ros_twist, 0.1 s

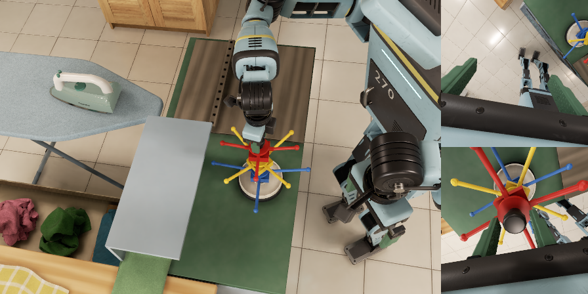R 468 -54 264, 0 1 -100, -67 -74 0, 46. L 402 313 518, 0 0 -100, 0 -100 0, 110. Base. Camera 698 519 1323, -10 -49 -87, -93 37 -10

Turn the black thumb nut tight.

right_twist: {linear: {x: -0.003, y: 0.001, z: -0.001}, angular: {x: 0.02, y: 0.02, z: 2.13}}
right_gripper: {position: 0.046}
left_twist: {linear: {x: 0.000, y: 0.000, z: 0.000}, angular: {x: 0.00, y: 0.00, z: 0.00}}
left_gripper: {position: 0.110}
cmd_vel: {linear: {x: 0.000, y: 0.000}, angular: {z: 0.00}}
